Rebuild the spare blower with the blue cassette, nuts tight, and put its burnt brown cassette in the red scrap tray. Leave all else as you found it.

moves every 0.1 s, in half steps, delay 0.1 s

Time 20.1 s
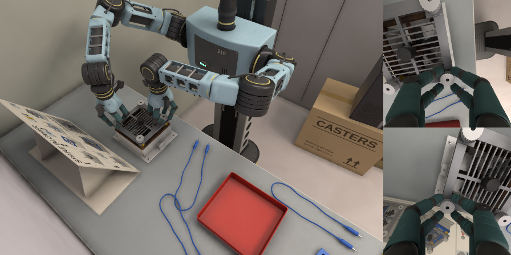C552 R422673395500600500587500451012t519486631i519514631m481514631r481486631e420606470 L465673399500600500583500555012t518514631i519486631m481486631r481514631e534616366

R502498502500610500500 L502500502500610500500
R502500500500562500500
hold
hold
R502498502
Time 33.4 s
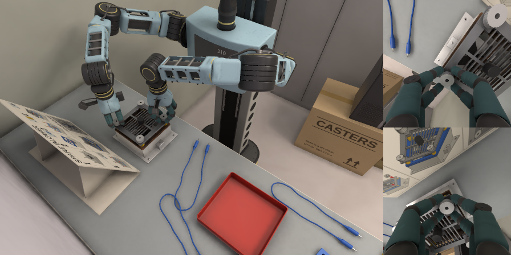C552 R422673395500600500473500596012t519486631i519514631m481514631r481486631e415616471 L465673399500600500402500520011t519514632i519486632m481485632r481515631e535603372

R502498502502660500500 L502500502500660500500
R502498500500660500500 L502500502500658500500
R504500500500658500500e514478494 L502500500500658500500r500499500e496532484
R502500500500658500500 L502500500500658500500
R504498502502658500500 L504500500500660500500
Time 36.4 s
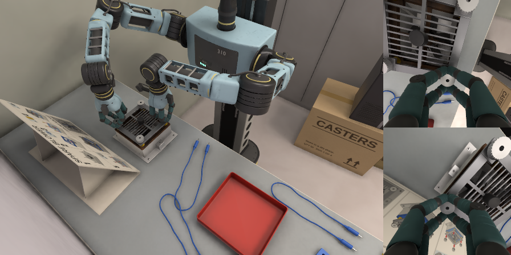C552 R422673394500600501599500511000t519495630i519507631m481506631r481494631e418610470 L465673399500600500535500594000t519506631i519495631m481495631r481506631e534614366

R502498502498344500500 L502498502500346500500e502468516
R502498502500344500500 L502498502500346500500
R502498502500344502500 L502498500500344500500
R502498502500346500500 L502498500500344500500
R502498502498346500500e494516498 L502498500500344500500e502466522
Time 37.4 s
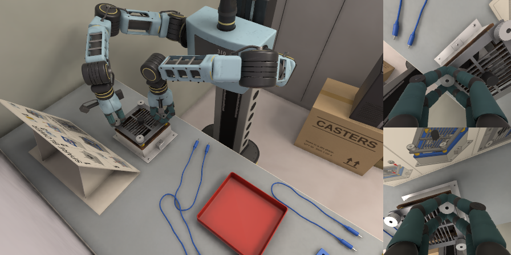C552 R422673395500600500435500576000t519495630i519507631m481506631r481494631e415617471 L465673399500600500403500476000t519506631i519495631m481494631r481506630e535601374

R502498500500346500500 L502498500500344500500
R502500502500346500500 L502498500500344500500
R502500502500346500500 L502498500500344500500
R502498500500344500500 L502498500500346500500
R502498500500344500500e498510498 L502498500500346500500
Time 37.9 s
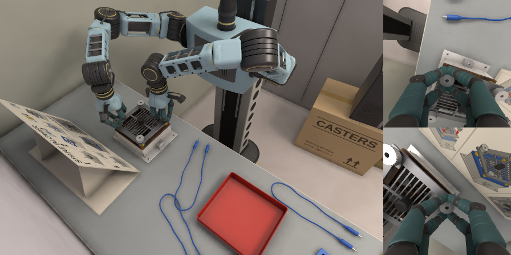C552 R422673395500600500403500477000t519495630i519507631m481506631r481494631e414620471 L465673399500600500477500403000t519506631i519495631m481494631r481506630e535593382

R502498502500346500500 L502498500500346500500
R502498502500346500500 L502498500500346500500
R502498502500354500500 L502498500500354500500e491470562
R502500500500394500500 L502498500500394500500
R502498500500440500500 L502498500500440500500
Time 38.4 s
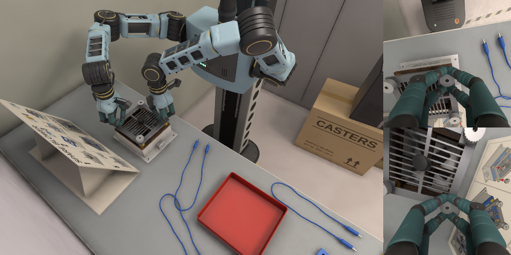C552 R422673395500600500472500404000t519495630i519507631m481506631r481494631e413623471 L465673399500600500573500432000t519506631i519495631m481494631r481506630e534587392

hold
Lt500491497i500512495m500511495r500491496
Lt500493497i500510496m500509496r500492497
hold
R502500502500526500500t499505498i500489495m500490495r500512494 L502498500500526500500t500497498i500505497m500505498r500497498
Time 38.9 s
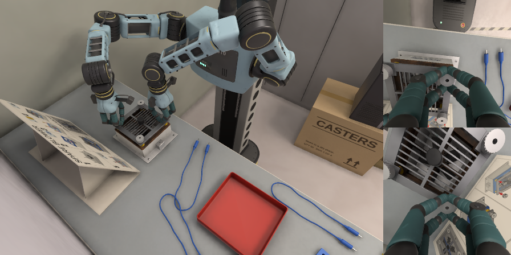C552 R422673394500600500489500401000t519495630i519507631m481506631r481494631e413623470 L465673399500600500584500446000t519506631i519494632m481494631r481506631e534585396

R502500502500574500500t499499499i500496497m500497497r500504497 L502498500500574500500t499500500i500500499m500499500r500501500
R502500502500618500500t499493501i500504500m500505500r500495500e504488498 L502500500500618500500t499508500i500492499m500492500r500508500
R502498500500646500500t500492501i500508500m500508500r500491500 L502500500500646502500
R502498500500656500500i500508501 L502500500500656502500t500507500m500493500
R502498500500658500500t500496500i500508501 L502498500500658500500t500504500i500497500m500496500
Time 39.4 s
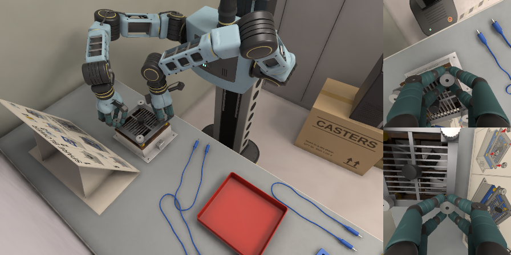C552 R422673394500600500432500426005t518488631i519510630m481511631r481490631e413622470 L465673399500600500535500406008t518512631i519488631m481488631r481512631e535588390

R502498502500658500500i500504500 L502498500498658500500t500501500
R502498502500660500500i500501500e506482498 L504498500498658500500
R504498502500660500500 L504500502500658500500
R504498500500660502500 L504500502500660500500
R504498500500658502500 L502500500500660500500e498538464
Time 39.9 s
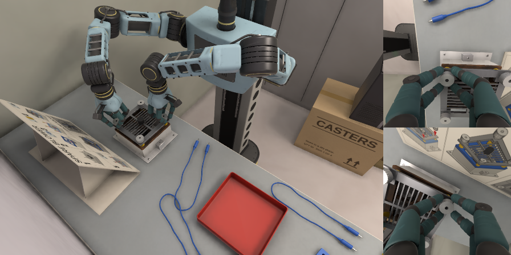C552 R422673395500600500404500529013t518486631i519515631m481514631r481486631e414619471 L465673399500600500431500428012t518514631i519486631m481486631r481514631e535596379

R502500500500658500500 L502500500500660500500
R502498502500660500500 L502500500500658500500
R502498502500660500500 L502500502500658500500
R502498502500660500500e510480498 L502500500500658500500e498538476
R502498500500660502500 L502500500500658500500
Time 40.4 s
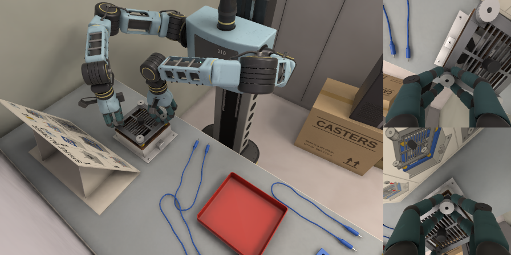C552 R422673395500600500484500599013t518486631i519514631m481514631r481486631e415617471 L465673399500600500405500531011t518514631i519486631m481486631r481514631e535604372

R502498500500660500500 L504498500500660500500
R502498500500660500500 L504498502500660500500
R502500502500658500500 L502500500500660500500e496532484
R502500502500658500500 L502500500500658500500
R504498502500658500500e514476494 L502500500500658500500
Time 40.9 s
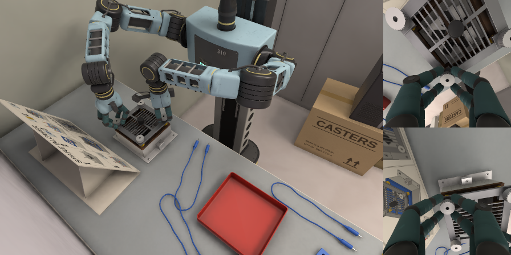C552 R422673394500600500582500557013t518486631i519514631m481514631r481486631e416613471 L465673399500600499487501599011t518514631i519486631m481486631r481514631e534611368

R502498502500660500500 L502500502500658500500
R502498502502660500500 L502500502500660500500
R502498500500660500500 L502500502500660500500e496528490
R502498500500660500500 L502500500500660500500
R502498500500660500500 L502498500500660500500
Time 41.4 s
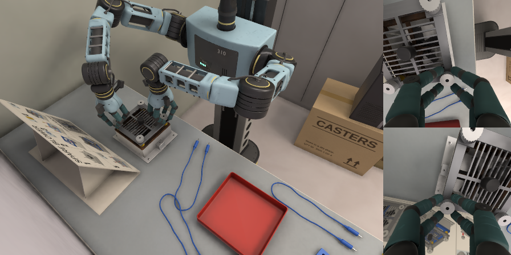C552 R422673394500600500587500451013t518486631i519514631m481514631r481486631e419608471 L465673399500600500583500555011t518514631i519486631m481486631r481514631e533617366

R502498502500632500500e518478492 L502498500500632498500
R502498502500584500500 L502500502500584500500
R502498502500540500500 L502500502500540500500
hold
hold
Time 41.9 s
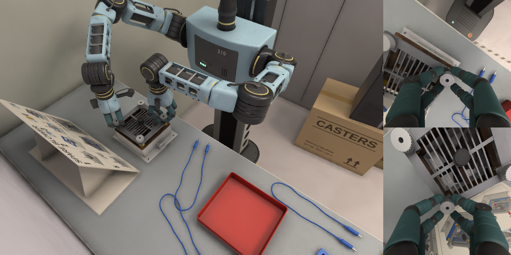C552 R422673395500600500535500406013t518486631i519514631m481514631r481486631e422604470 L465673399500600500599500488011t518514631i519486631m481486631r481514631e533621364

hold
R502498500500496500500t500504500i500496500m500496500r500505500 L502498500500496500500t500494500i500504500m500505500r500496500
R502498500500492500500 L502498500500492500500
R502500502500488500500t500504500i500495500m500496500r500505500 L502500500500488500500t500494500i500504500m500505500r500496500
R502500502500486500500t500504500i500495500m500496500r500505500 L502500500500486500500t500494499i500504500m500505500r500496500
R502500502500480500500t500504500i500495500m500496500r500505500 L502500500500480500500i500504500m500505500r500496500
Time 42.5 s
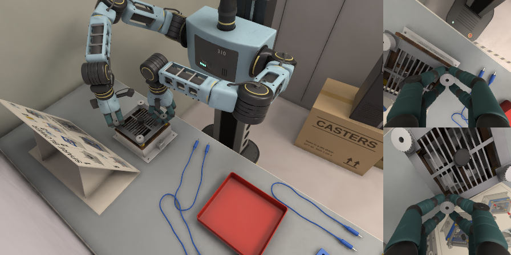C552 R422673394500600500537500407006t518489631i519511631m481511631r481490631e422604470 L465673399500600500600500491004t518509632i519490631m481490631r481511631e533621364

R502498500500466500500t500504500i500495500m500496500r500505500 L502498500500466500500i500504500m500505500r500496500e500488504
R502498500500430500500t500504500i500496500m500496500 L502498500500430500500t500497500i500505500r500496500
R502498502500392500500t500501500i500497499m500498499r500503499 L502498500500392500500t500498499i500503499m500503499r500498499
R502500502500364500500t500505498i500492496m500493497r500509496 L502500500500364500500t500494498i500507497m500508496r500493497
R502500500500352500500i500491496m500493497 L502500500500352500500t500493497i500508497m500509496r500492497
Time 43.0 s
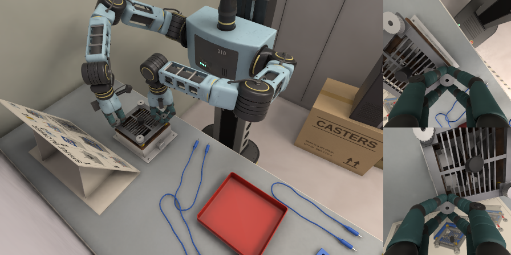C552 R422673395500600500567500426000t518494631i519508632m481507631r481493632e421606470 L465673399500600500597500526000t519507632i519493631m481493632r481507631e533619365

R502500500500348500500t500505498m500492497r500509496 L502500500500346500500i500507497e504472510
R502498502500346500500e488522500 L502498500500346500500r500493497
R502498502500346500500 L502498500500346500500
R502498502500346500500 L502498500500346500500
R502498502500344500500 L502498502498344500500
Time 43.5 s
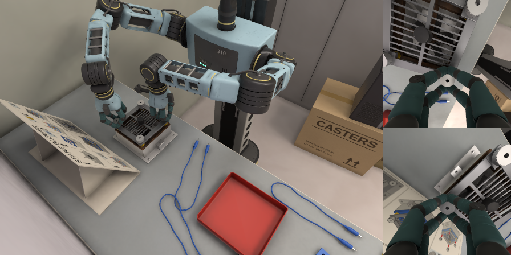C552 R422673394500600500598500522000t519494631i519507631m481506631r481494631e417611471 L465673399500600500525500597000t519506631i519494631m481494631r481507631e534613367

R502498502498344500500e492518500 L502498502498344500500
R502498502498346500500 L502498502498344502500e504466518
R502498502500346500500 L502498500500346502500
R502498502500346500500 L502498500500346502500
R502500502500344500500 L502498500500346500500
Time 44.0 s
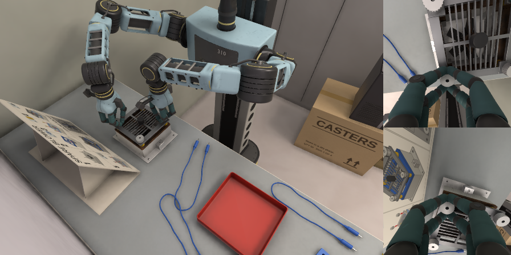C552 R422673394500600500526500597000t519494631i519507631m481506631r481494631e416614471 L465673399500600500426500567000t519506631i519494631m481494631r481506631e535607370

R502498502500344500500 L502498500500346500500e500464526
R502498502500346500500 L502498500500346500500
R502498502500346500500e496514498 L502498500500344500500
R502500500500346500500 L502498500500344500500
R502500500500346500500 L502498500500344500500
